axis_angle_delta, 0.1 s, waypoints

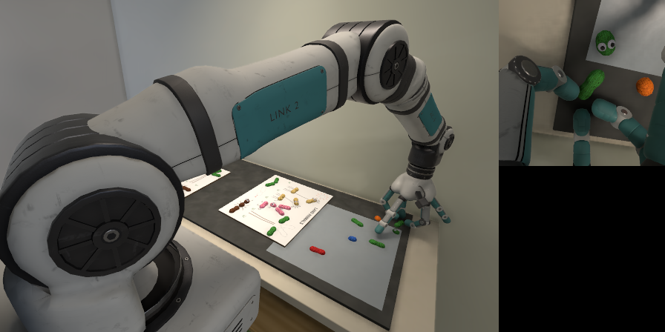R 729 -237 15, 0 0 -100, 66 76 -1, 21, tips 0 -18 133, 113 -37 129, 11 15 133, -11 15 133, -112 -37 130. Base. Camera -16 -209 453, 74 51 -43, 58 -81 3

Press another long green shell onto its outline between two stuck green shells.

position: 0.1 0.0 -0.7; rotation: -0.07 -1.00 0.05 0.1; thumb: 0.0 0.1 0.0; index: 0.0 0.0 0.0; middle: 0.0 0.0 0.0; ring: 0.0 0.0 0.0; little: 0.0 0.0 0.0
base: 0.0 0.0 0.0
